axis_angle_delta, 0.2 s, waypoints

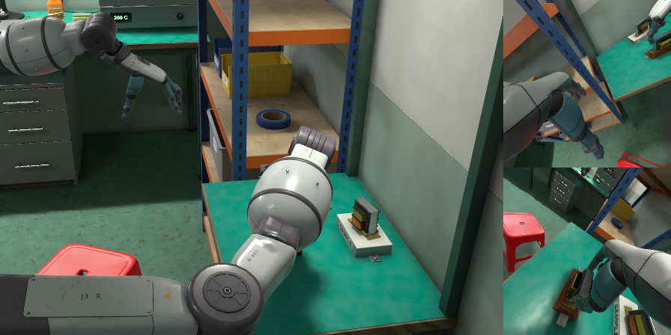R 860 129 83, 1 0 -100, 16 99 0, 45, tips 21 13 153, 22 102 155, 9 56 78. L 637 547 205, 0 1 -100, -100 1 0, 119, tips 22 14 152, 30 -130 154, 6 -130 154. Camera 356 -954 841, 32 82 -47, 94 -35 2

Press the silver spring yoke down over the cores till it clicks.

right position: 0.0 0.0 0.7; gripper: 5.2; thumb: 0.0 -0.5 0.0; index: 0.0 0.5 0.0; middle: 0.0 -0.2 0.6
left position: 0.0 0.0 -0.1
